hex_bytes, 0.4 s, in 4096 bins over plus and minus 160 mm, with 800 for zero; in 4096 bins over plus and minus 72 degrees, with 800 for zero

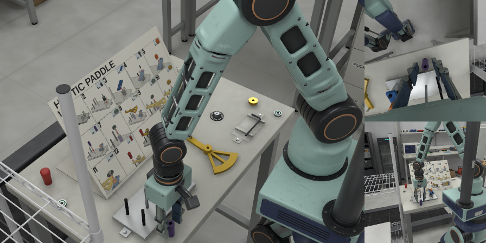R -30 961 653, 0 100 0, -59 0 -81, 42. Base. Camera 1008, 0 69 72, 100 0 0

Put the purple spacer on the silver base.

7FD7FB80E800800800FBB800800800
